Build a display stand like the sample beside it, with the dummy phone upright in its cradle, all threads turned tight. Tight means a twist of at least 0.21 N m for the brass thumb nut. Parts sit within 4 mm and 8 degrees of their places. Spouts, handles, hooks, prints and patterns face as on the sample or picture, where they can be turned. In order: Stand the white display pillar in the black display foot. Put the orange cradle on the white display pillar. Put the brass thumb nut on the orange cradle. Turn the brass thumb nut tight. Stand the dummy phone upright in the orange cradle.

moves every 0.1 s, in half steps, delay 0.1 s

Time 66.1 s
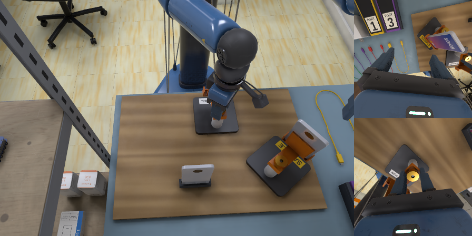C561 R532644339500600500452500412036e492589408 L600607310498599489405502531094e590577390

R500500500500392500500
R500500500500392500500
R500500500500392500500
R500500500500392500500
R500500500500392500500
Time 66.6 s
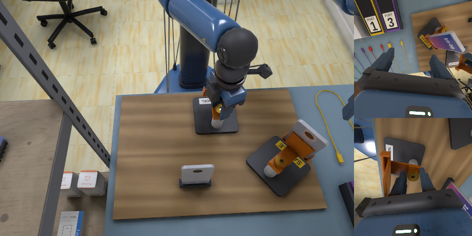C561 R532644339500600500550500413036e492589408 L600607310498599490405502531094e590577390

R500498502500392500500
R500498502500390500500
R500500500500392500500
R500500500500392500500
R500500500500392500500
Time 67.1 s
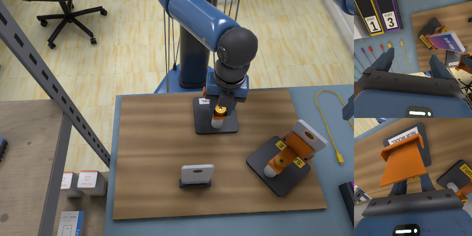C561 R532644339500600500600500498036e492589409 L600607310498599490405502531094e590577390

R500500500500392500500
R500500500500392502500
R500498500500392502500
R500498502502390500500
R500498500502392500500
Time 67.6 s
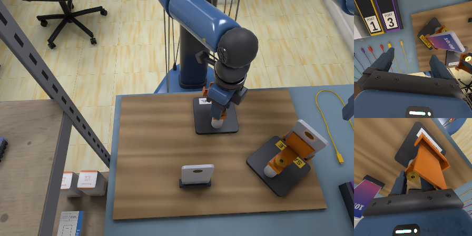C561 R532644339499600500554501584036e492589409 L600607310498599490405502531094e590577390

R500500500500392500500
R500500500500392500500
R500500500500392500500
R500498500500392500500
R500500502500392500500
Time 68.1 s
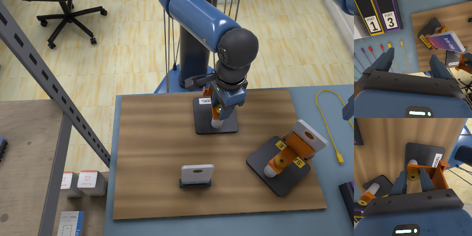C561 R532644339500600500455500589036e492589408 L600607310498599490405502531094e590577390

R500500502500392500500
R498500500500392500500
R498498500500392500500
R500498500500394500500
R500500500500428500500
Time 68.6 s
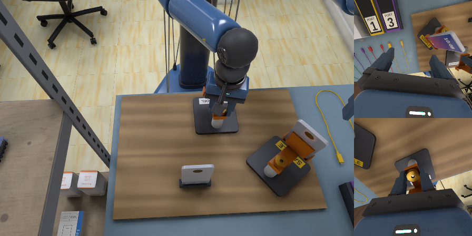C561 R532644339499600500400499508036e492589409 L600607310498599490405502531094e590577390

R500500500500472500500
hold
R500500500500500500485
hold
hold
hold
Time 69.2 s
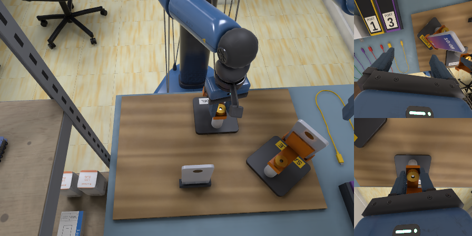C561 R532644339499600500403499476036e492589408 L600607310498599490405502531094e590577390

R500498502
hold
R500498502500502500500
R500498502500538500500
R500498502500582500500
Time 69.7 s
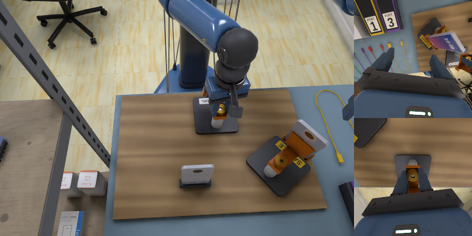C561 R532644339500600500402500480029e492589409 L600607310498599490405502531094e590577390

R500498502500604500500
R500498502500608500500
R500498502500608500500
R500498502500610500500
R500498502500610500500
